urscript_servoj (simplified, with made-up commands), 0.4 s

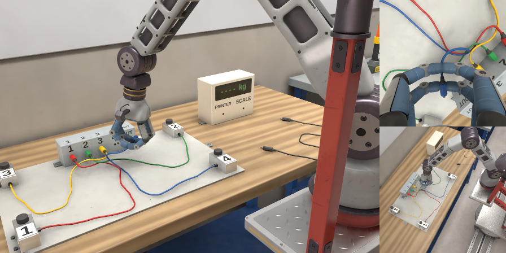R joints -30 32 107 6 32 -15, 762 299 947, 11 13 -99, 75 64 16, 0, tips 18 -6 130, 18 5 130, -18 11 129, -18 -11 129. Torso joints 434. Camera -97 641 1398, 78 -49 -40, -54 -84 -3
servoj([-0.5235, 0.5572, 1.8685, 0.1020, 0.5608, -0.2692])
rq_move(255)
set_thumb([0.018, -0.006, 0.130])
set_index([0.018, 0.005, 0.130])
set_middle([-0.018, 0.011, 0.129])
set_ring([-0.018, -0.011, 0.129])
set_torso([0.434])

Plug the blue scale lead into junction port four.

servoj([-0.4537, 0.6419, 1.7485, 0.3225, 0.6662, -1.1465])
set_thumb([0.018, 0.012, 0.114])
set_index([0.018, -0.024, 0.104])
set_middle([-0.018, -0.016, 0.107])
set_ring([-0.018, 0.018, 0.107])
